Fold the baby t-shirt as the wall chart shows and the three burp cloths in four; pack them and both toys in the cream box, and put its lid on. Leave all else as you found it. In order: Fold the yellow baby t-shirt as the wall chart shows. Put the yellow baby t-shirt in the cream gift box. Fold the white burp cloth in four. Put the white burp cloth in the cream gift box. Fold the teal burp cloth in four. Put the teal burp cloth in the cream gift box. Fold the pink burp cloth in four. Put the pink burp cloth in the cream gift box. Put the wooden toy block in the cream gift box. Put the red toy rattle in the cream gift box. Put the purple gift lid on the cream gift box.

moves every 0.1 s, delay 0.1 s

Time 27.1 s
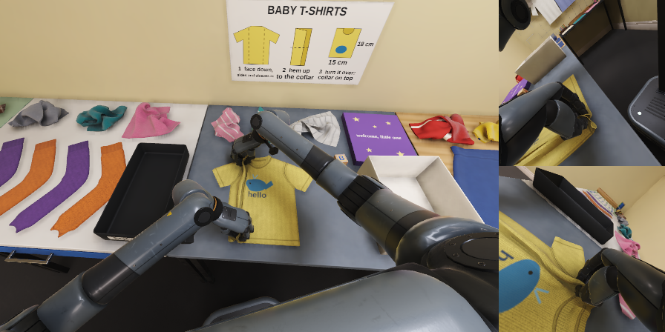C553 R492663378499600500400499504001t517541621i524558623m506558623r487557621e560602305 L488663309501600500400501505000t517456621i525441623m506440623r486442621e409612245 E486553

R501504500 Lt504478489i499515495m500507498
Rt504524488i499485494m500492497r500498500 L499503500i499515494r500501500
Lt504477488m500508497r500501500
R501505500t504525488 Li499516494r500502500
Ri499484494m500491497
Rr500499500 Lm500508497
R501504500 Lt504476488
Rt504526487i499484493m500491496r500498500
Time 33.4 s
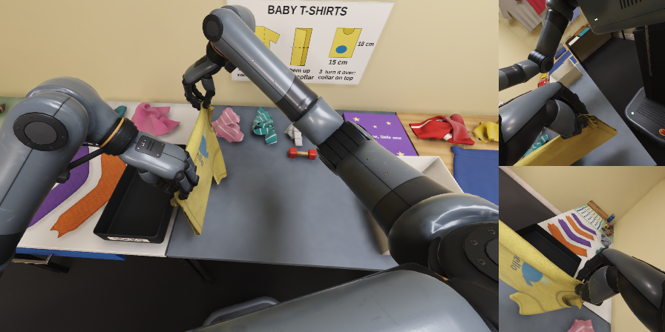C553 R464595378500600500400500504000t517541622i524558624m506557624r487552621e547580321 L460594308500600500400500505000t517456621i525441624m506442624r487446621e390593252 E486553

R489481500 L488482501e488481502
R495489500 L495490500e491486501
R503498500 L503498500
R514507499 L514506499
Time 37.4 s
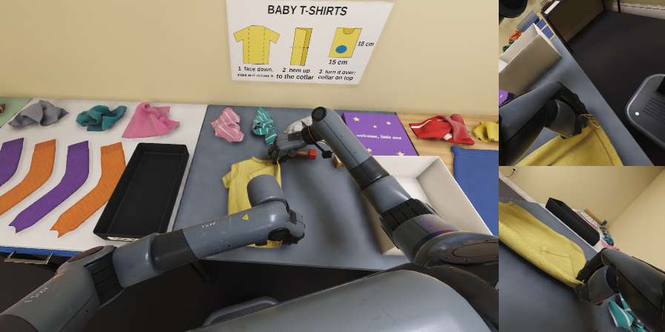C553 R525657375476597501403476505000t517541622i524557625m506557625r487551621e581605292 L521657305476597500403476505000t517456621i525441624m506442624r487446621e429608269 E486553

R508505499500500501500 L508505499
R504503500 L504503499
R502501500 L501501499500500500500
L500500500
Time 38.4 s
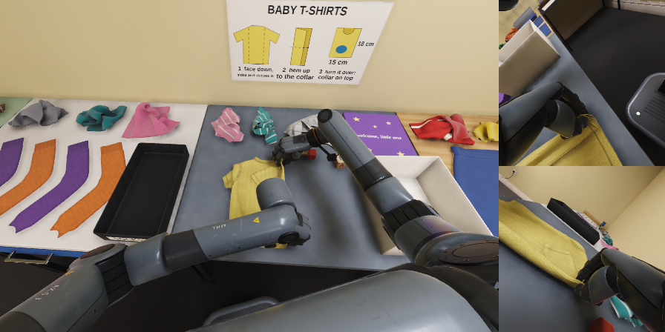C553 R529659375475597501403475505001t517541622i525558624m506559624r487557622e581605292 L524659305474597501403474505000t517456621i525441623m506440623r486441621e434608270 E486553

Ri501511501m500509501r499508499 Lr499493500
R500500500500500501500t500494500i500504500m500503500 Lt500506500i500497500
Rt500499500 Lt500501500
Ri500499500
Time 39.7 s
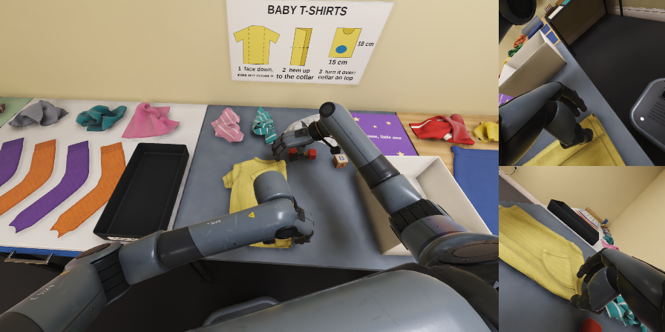C553 R530650375481598501402481505035t517521624i526572625m506573625r485573621e584604291 L526650305481598501402481505035t517479623i526427625m506427625r485427621e432608270 E486553

R486472498499500492500 L484473501500500492500
R478473496499500491500 L476474501499500491500
R472478494500500491500 L470479501499500492500
R469484494500500492500 L468484502499500493500
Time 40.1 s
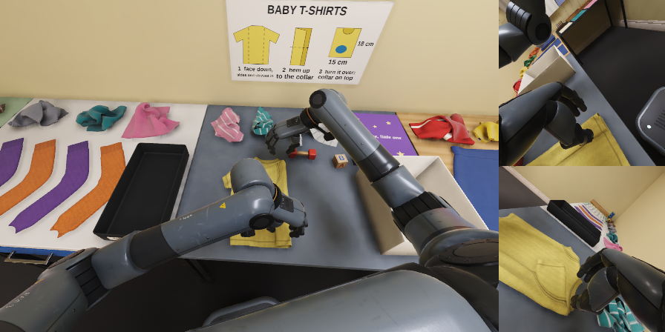C553 R524639373493600500400493505036t517520624i526573625m506573625r485573621e585601294 L519639305493600501400493505036t517479623i526427625m506427625r485427621e424607267 E486553

R470491494500500495500 L469491502500500495500
R472497494500500498500 L472497502500500497500
R472500494500499499500 L474500502e483499486
R473500494 L475501502
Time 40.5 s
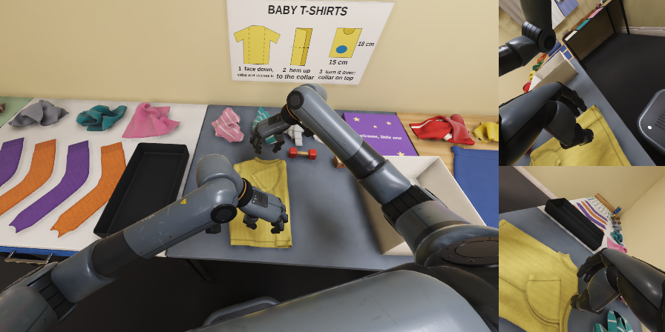C553 R511636371500600500400500505036t517520624i526573625m506573625r485573621e582600297 L506635306500600501400500505036t517479623i526427625m506427625r485427621e412607261 E486553

R471500494500500500500 L474501501
R470500494 L473500501
R468500494 L472500502
R467500494 L472500502
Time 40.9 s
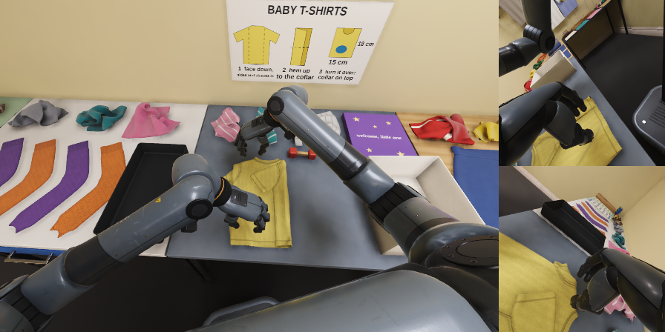C553 R499636368501600500400501504036t517520624i526573625m506573625r485573621e576602300 L495636306500600500400500505036t517479623i526427625m506427625r485427621e405605255 E486553

R467501493 L472501502
R467500493 L473500502
R469500494 L475500501
R472500495 L478500501
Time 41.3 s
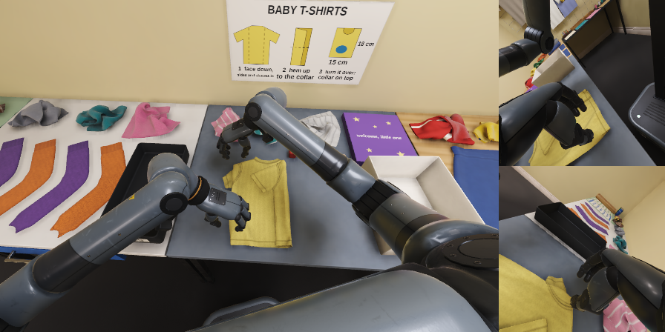C553 R484636365501600500400501504036t517520624i526573625m506573625r485573621e568603302 L483636307500600500400500505036t517479623i526427625m506427625r485427621e398602250 E486553

R479500496 L483501501
R486500497 L489501501
R493499498 L495500500
R498500499
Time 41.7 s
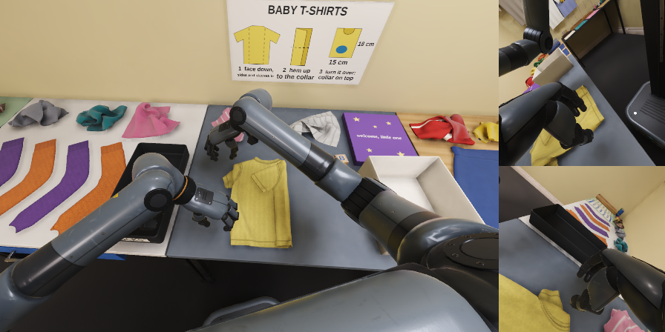C553 R476636363501600500400501504036t517520624i526573625m506573625r485573621e562603304 L476636307500600500400500505036t517479623i526427625m506427625r485427621e394600246 E486553

R500500500
hold
R500500500
R498503499
R496507499
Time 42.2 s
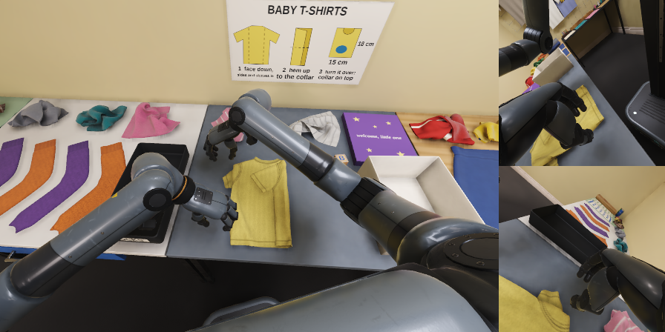C553 R476636363501600500400501504036t517520624i526573625m506573625r485573621e562603304 L476636307500600500400500505036t517479623i526427625m506427625r485427621e393600246 E486553

R494512498
R492515497
R492519497
R493521497500500501500
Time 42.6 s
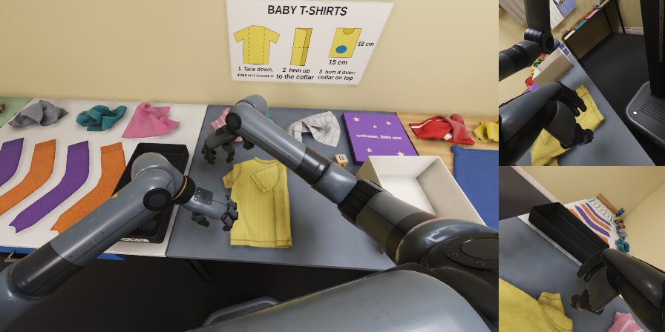C553 R473641363501600500400501504036t517520624i526573625m506573625r485573621e560604303 L476636307500600500400500505036t517479623i526427625m506427625r485427621e393600246 E486553

R494522498
R496522498
R498522499
R500522499
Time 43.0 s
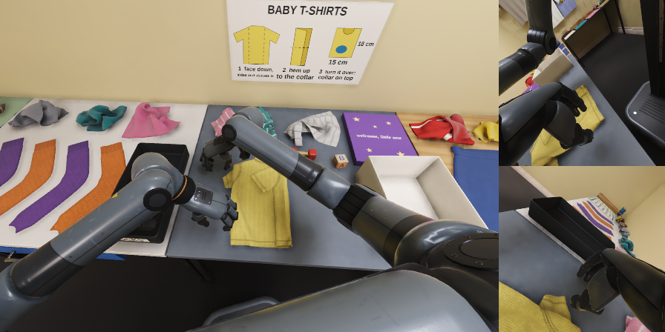C553 R471650362500600500400500504036t517520624i526573625m506573625r485573621e558606301 L476636307500600500400500505036t517479623i526427625m506427625r485427621e393600246 E486553

R502520499
R503518500
R504514500 L500500500
R503509500
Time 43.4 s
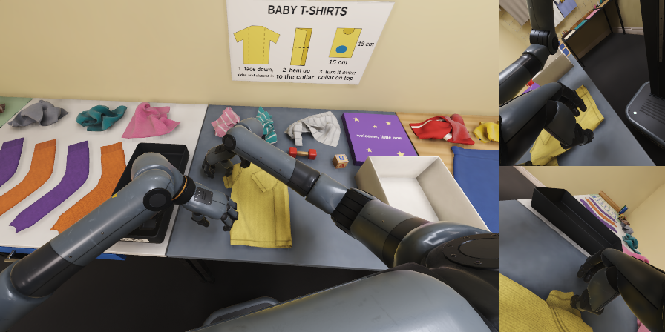C553 R471659361500600500400500504036t517520624i526573625m506573625r485573621e557607300 L476636307500600500400500505036t517479623i526427625m506427625r485427621e393600246 E486553

R502505500
hold
hold
hold
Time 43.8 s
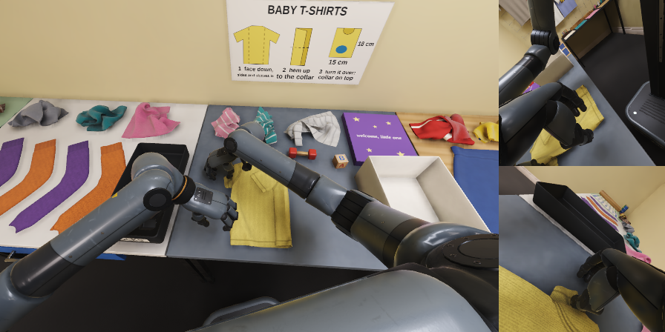C553 R472661361500600500400500504036t517520624i526573625m506573625r485573621e557608299 L476636307500600500400500505036t517479623i526427625m506427625r485427621e393600246 E486553

hold
R500500500
R500501500
hold
R500501500
R500502500
hold
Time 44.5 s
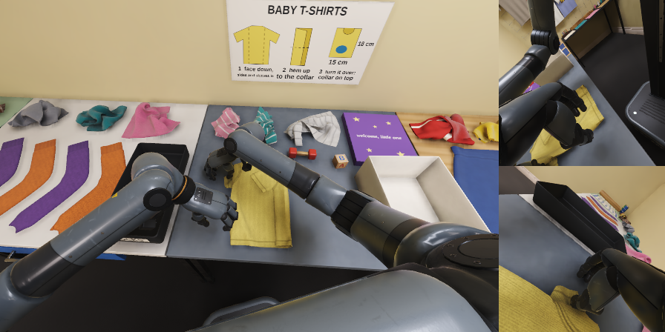C553 R472662361500600500400500504036t517520624i526573625m506573625r485573621e557608299 L476636307500600500400500505036t517479623i526427625m506427625r485427621e393600246 E486553

R500501500
R499502500
R496501501
R493501502
R492501503t501501500
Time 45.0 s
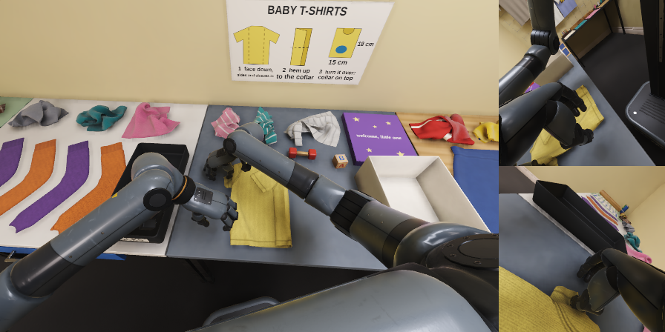C553 R471662362500600500400500504037t517520624i526573625m506573625r485573621e556607299 L476636307500600500400500505036t517479623i526427625m506427625r485427621e393600246 E486553

R492501503
R493501503t500502500
R493501503
R493501503
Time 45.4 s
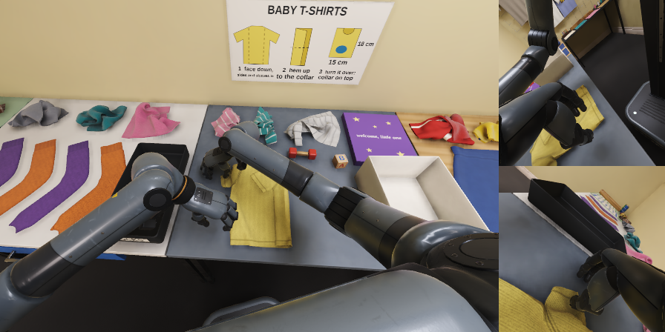C553 R468662363500600500400500504037t517519624i526573625m506573625r485573621e553606301 L476636307500600500400500505036t517479623i526427625m506427625r485427621e393600246 E486553

R493501502
R493501502
R493501503
R492501503
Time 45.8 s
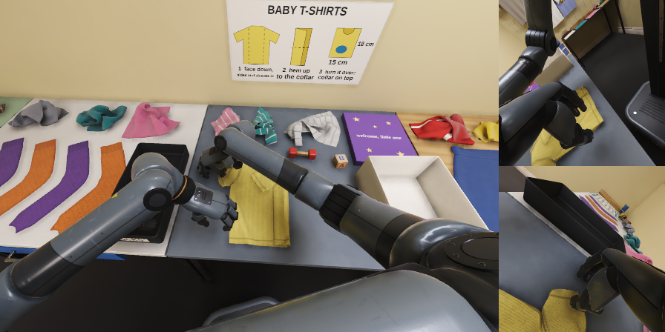C553 R465662364500600500400500504037t517520624i526573625m506573625r485573621e550605302 L476636307500600500400500505036t517479623i526427625m506427625r485427621e393600246 E486553

R492501502t500502500
R493501502
R493501503t500502499
R493501503
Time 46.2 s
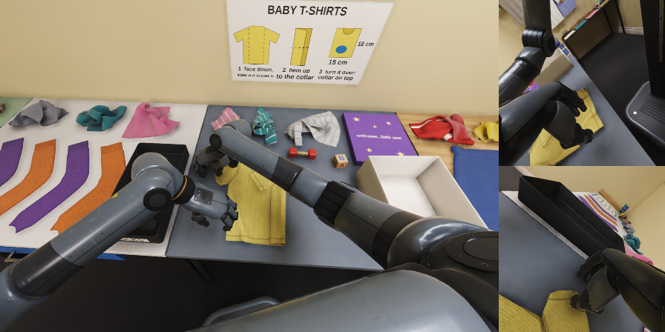C553 R462662365500600500400500504036t517520624i526573625m506573625r485573621e547604303 L476636307500600500400500505036t517479623i526427625m506427625r485427621e393600246 E486553

R494501502
Rt500501500
hold
hold
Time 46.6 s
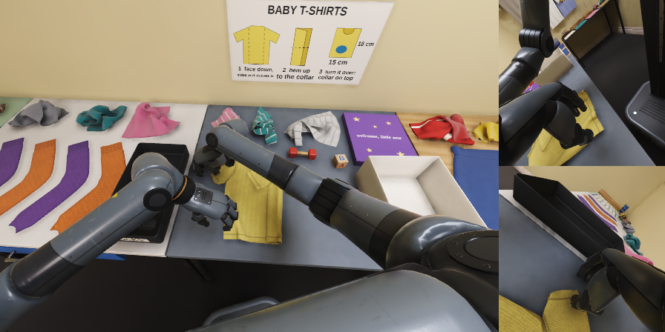C553 R460662366500600500400500504035t517521623i526573625m506573625r485573621e545603304 L476636307500600500400500505036t517479623i526427625m506427625r485427621e393600246 E486553

hold
hold
R500496500t500499501i500501500m500501500r500501500
R500490500t500497501i500502500m500502500r500502500
R500487501500501500500
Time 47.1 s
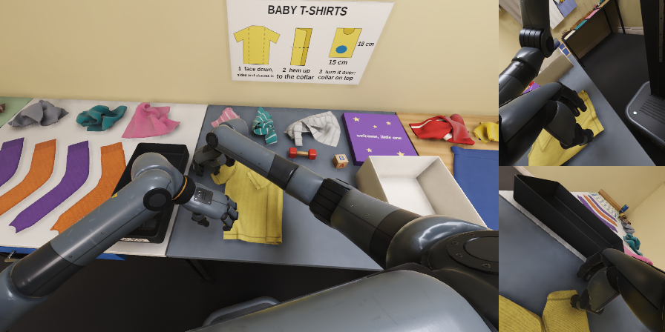C553 R460661366500600500400500504036t517521624i526573625m506574625r485574621e545603304 L476636307500600500400500505036t517479623i526427625m506427625r485427621e393600246 E486553

R500488500t500498500
R500492500
R500498500
hold
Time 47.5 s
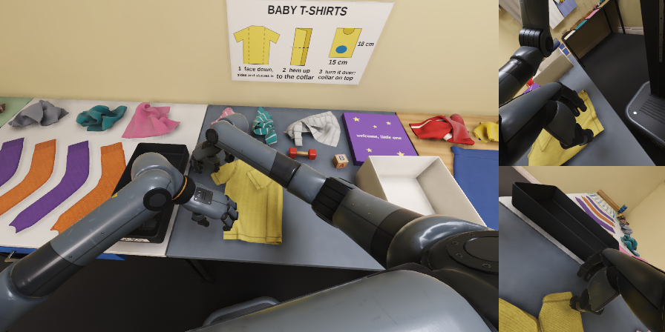C553 R460657366500600500400500505040t517518624i526575625m506575625r485575621e546603304 L476636307500600500400500505036t517479623i526427625m506427625r485427621e393600246 E486553

hold
R507500498t500501500i500499500m500499500r500499500
R514501496t500503500i500498500m500497500r500498500
R515503497t500506499i500497499m500499499
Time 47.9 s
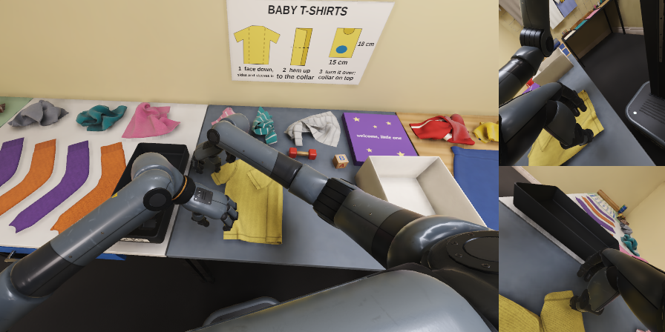C553 R462657365500600500400500505039t517519624i526574625m506575625r485575621e547603304 L476636307500600500400500505036t517479623i526427625m506427625r485427621e394600246 E486553

R510506498499499500500t500502500i500499500m500499500
R505509499
R501511500500500500500
R500508499m500499500
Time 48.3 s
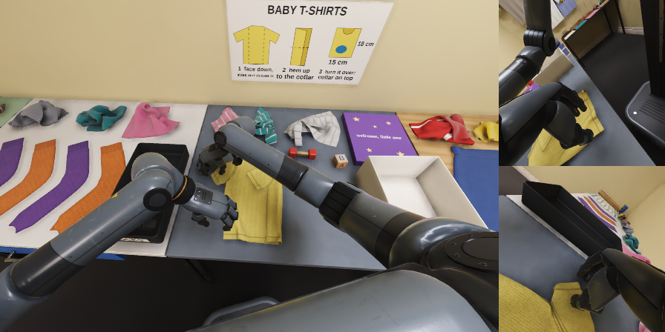C553 R465660365500600499400500504035t517521624i526573625m506573625r485573621e550605303 L476636307500600500400500505036t517479623i526427625m506427625r485427621e393600246 E486553

hold
hold
hold
R500501500
R500502500
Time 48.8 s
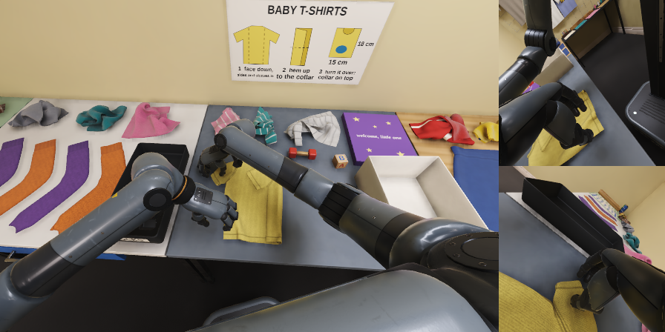C553 R465662364500600500400500505035t517521624i526573625m506573625r485573621e550605302 L476636307500600500400500505036t517479623i526427625m506427625r485427621e393600246 E486553

R500502500t500499499
R500503500
hold
hold
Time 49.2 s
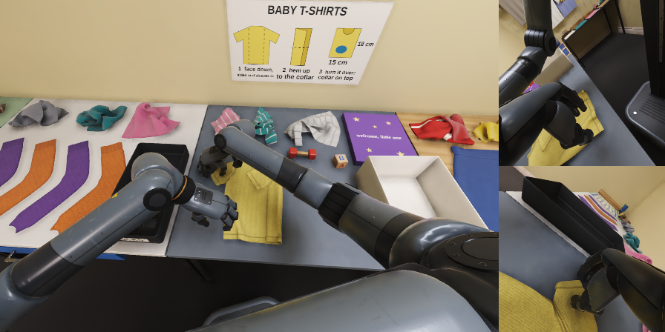C553 R465662365500600500400500505036t517521623i526573625m506573625r485573621e550605302 L476636307500600500400500505036t517479623i526427625m506427625r485427621e393600246 E486553

Rt500501501i500498500m500498500r500497500
Rt501502500i500497499m500499499r501494500
Rt501513498i499491498m500496499r501494500
R500503500t500502500i500499500m500500501r500499500
Rt501510499i500496500m500497500r500498500
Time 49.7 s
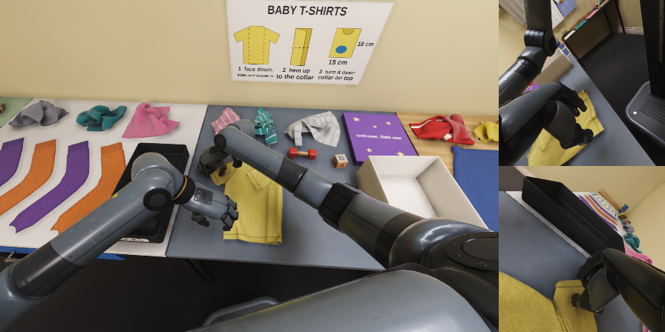C553 R465662365500600500400500505026t517526622i525567624m506570624r486567621e550605302 L476636307500600500400500505036t517479623i526427625m506427625r485427621e393600246 E486553

Rt501510498i500495499m500496499r500497500
R500503500t501512497i499493498m500495498r500496500
R500503500t501511497i499493498m500495499r500496500
Rt500503500i500497500m500497500r500497500
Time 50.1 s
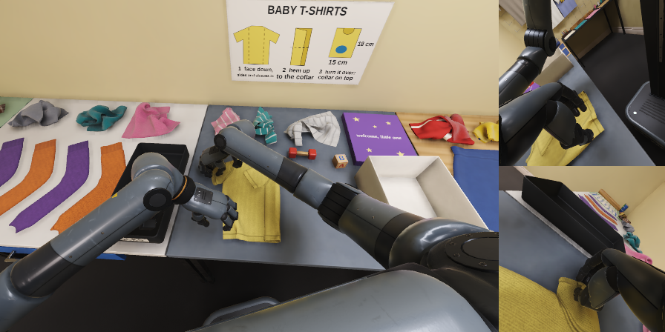C553 R465662365500600500400500505011t518536620i525561623m506566623r486564621e550605302 L476636307500600500400500505036t517479623i526427625m506427625r485427621e393600246 E486553

R500502500t500498502i500500501m500499501r500497500
R500502500t499495502i500502501r500497500
R500503500t499495502i500501501m500499501r500497500
Rt499494502i500501501
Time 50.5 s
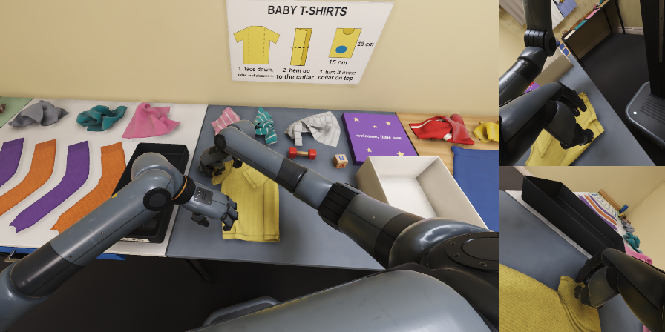C553 R465663365500600500400500505008t518538621i525561623m506564624r486560621e550605302 L476636307500600500400500505036t517479623i526427625m506427625r485427621e393600246 E486553

Rt499494502i500501501m500500501r500501500
Rt499494502i500502500r500503500
R502504500t499493502i500502500r500504500
Rt499495502i500500501m500498499r500501500
Rt500501500i500496499m500497499r500496500
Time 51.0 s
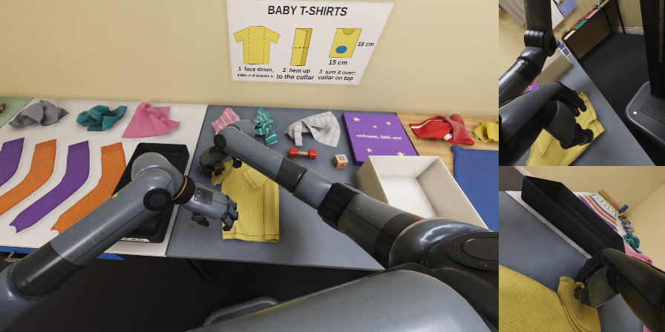C553 R465662365500600500400500505011t517536622i525563624m506564625r486562621e550605303 L476636307500600500400500505036t517479623i526427625m506427625r485427621e393600246 E486553

R502503500t501510497i499491497m500495498
Rt502515495i499489496m500494498r500496500
Rt502516494i499491497m500494498 L500500501
R499503500t503520491i499488496m500494498r500498500
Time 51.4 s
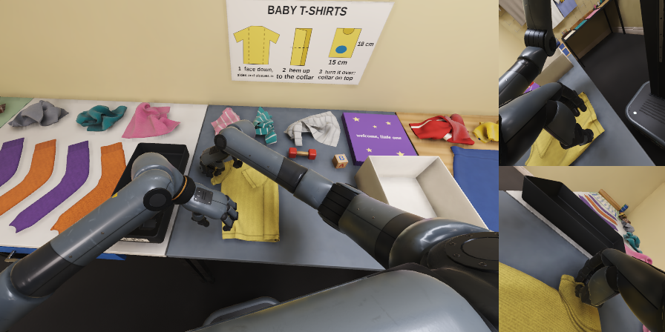C553 R465663365500600500400500505000t518541620i524557623m506559623r486558621e550605302 L476636307500600500400500505036t517479623i526427625m506427625r485427621e393600246 E486553

Rt503521490i499486495m500494498r500498500
Rt503522489i499485494m500494497r500498500
Rt503523489i499484494m500493498r500498500
Rr500498500
Rm500492497r500498500
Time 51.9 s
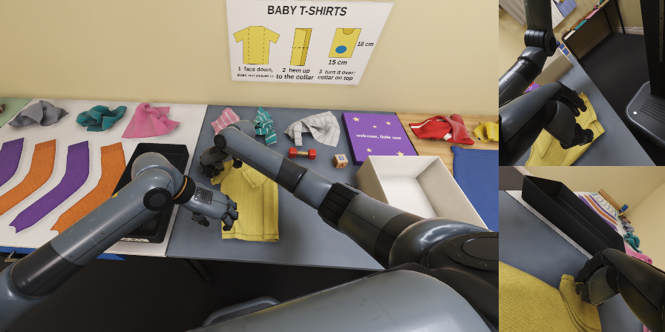C553 R465663365500600500400500505000t518543621i524557624m506556623r487555621e550605302 L476636307500600500400500505036t517479623i526427625m506427625r485427621e393600246 E486553

Rt503524488i499483493m500492497r500498500
Ri499482493r500498500
hold
Rm500492496
Rt504526487m500491496r500499500
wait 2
R501500500i499482492
R501497501r500499500
R500492502
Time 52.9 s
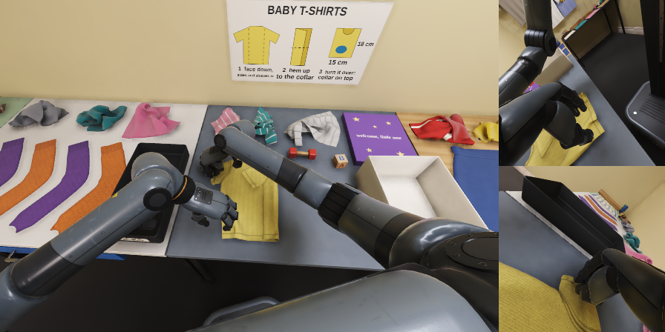C553 R465662365500600500400500505000t517542621i524557624m506556624r487552621e550605302 L476636307500600500400500505036t517479623i526427625m506427625r485427621e393600246 E486553

R501485502
R502481502
R503480502
R505480501
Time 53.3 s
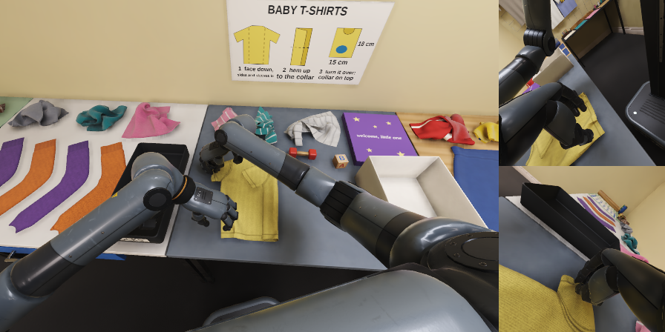C553 R466657365500600500400500505000t517542621i524557624m506555624r487551621e551604303 L476636307500600500400500505036t517479623i526427625m506427625r485427621e393600246 E486553

R507480501
R509481501
R511482500
R511483500
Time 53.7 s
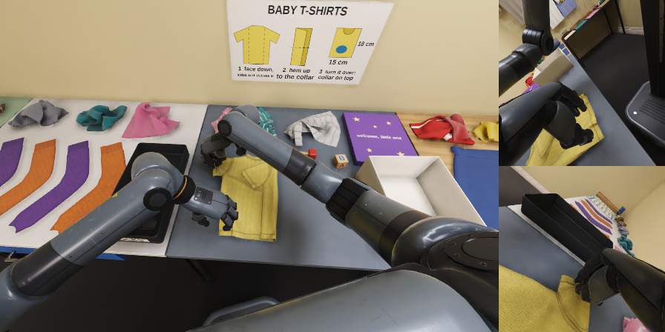C553 R469648366500600500400500505000t517542621i524557624m506555624r487551621e555603304 L476636307500600500400500505036t517479623i526427625m506427625r485427621e393600246 E486553

R511484501
R512484501
R514485500
R515486500
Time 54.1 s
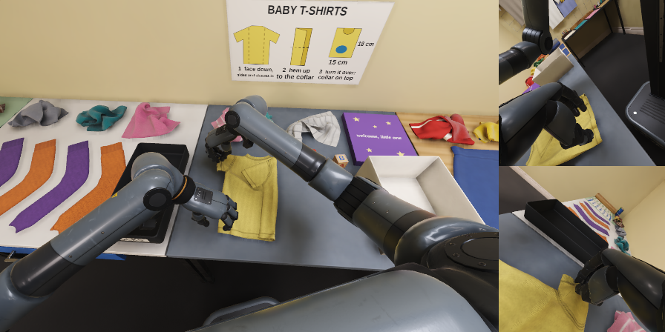C553 R474641366500600500400500505000t517542621i524557624m506555624r487551621e559603304 L476636307500600500400500505036t517479623i526427625m506427625r485427621e393600246 E486553

R516486501
R515488500
R514491500
R511494500
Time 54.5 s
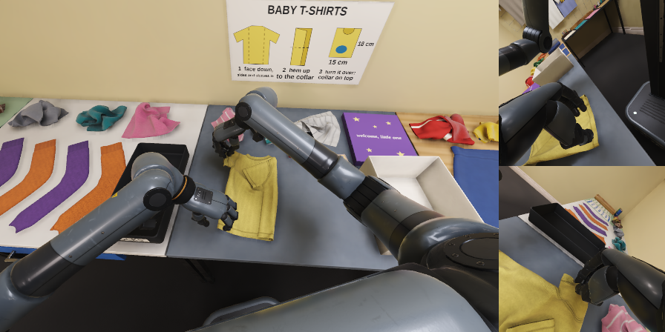C553 R480635366500600500400500505000t517542621i524557624m506555624r487551621e564602304 L476636307500600500400500505036t517479623i526427625m506427625r485427621e393600246 E486553

R508495500
hold
hold
hold
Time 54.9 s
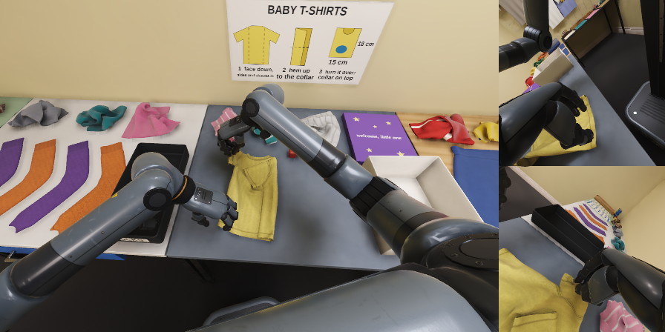C553 R484633366500600500400500505000t517542621i524557624m506555624r487551621e567602304 L476636307500600500400500505036t517479623i526427625m506427625r485427621e393600246 E486553

hold
L500502503
L500504508
L499508513
L499511516
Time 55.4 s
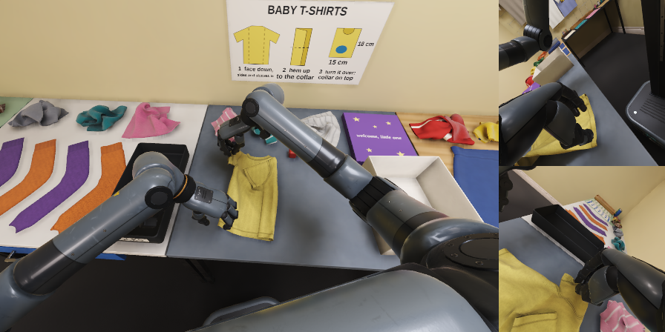C553 R484633366500600500400500505000t517542621i524557624m506555624r487551621e567602304 L476637309500600500400500505036t517479623i526427625m506427625r485427621e394600247 E486553

L499514518499500500500
L500515518
L499517517
L499518515
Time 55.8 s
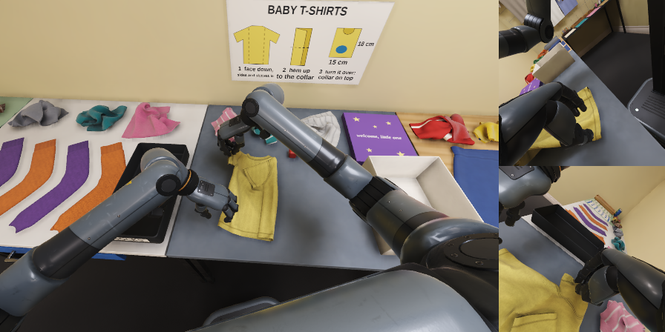C553 R484633366500600500400500505000t517542621i524557624m506555624r487551621e567602304 L475642316500600499400500505036t517479623i526427625m506427625r485427621e397601252 E486553

L499519512
L500519509
L500521507
L500521505
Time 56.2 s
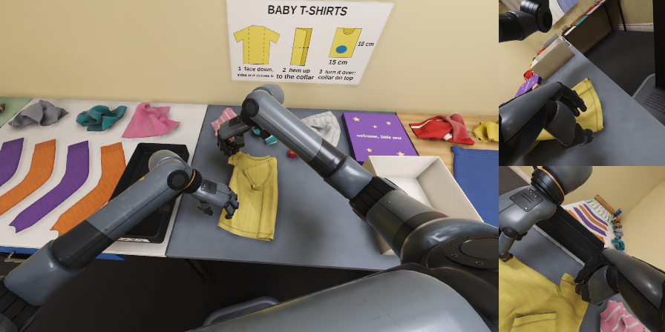C553 R484633366500600500400500505000t517542621i524557624m506555624r487551621e567602304 L475650322500600499400500505036t517479623i526427625m506427625r485427621e400602254 E486553

L500520504
L500519502
L500515501
L500510500
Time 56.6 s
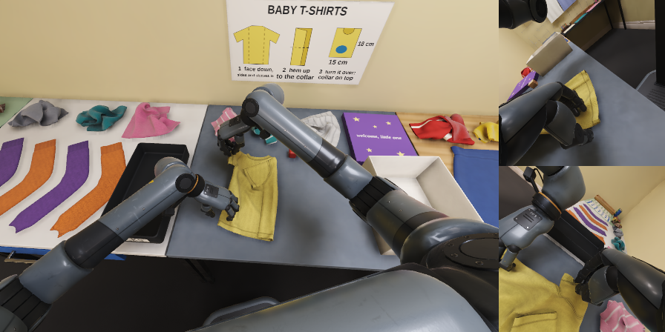C553 R484633366500600500400500505000t517542621i524557624m506555624r487551621e567602304 L475659324500600499400500505036t517479623i526427625m506427625r485427621e403604255 E486553

L500505500
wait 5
L500501500
L500502500
hold
L499502500
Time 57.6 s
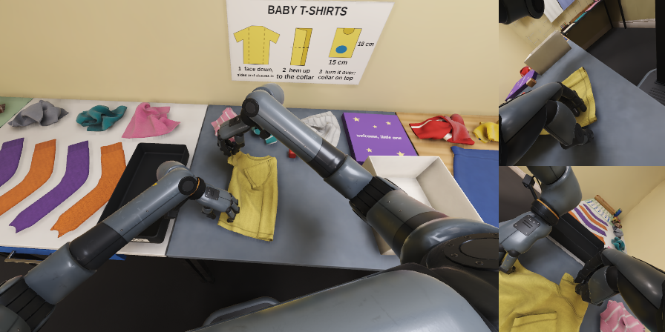C553 R484633366500600500400500505000t517542621i524557624m506555624r487551621e566602304 L475662324500600500400500505036t517479623i526427624m506427624r485427621e404605255 E486553

hold
L500503500t500498500i500502500m500502500r500502500
Lt500494499i500503500m500501500r500506500
Lt500498500i500501500m500501500r500502500
R500500501 Lt500494499i500503500m500501500r500504500
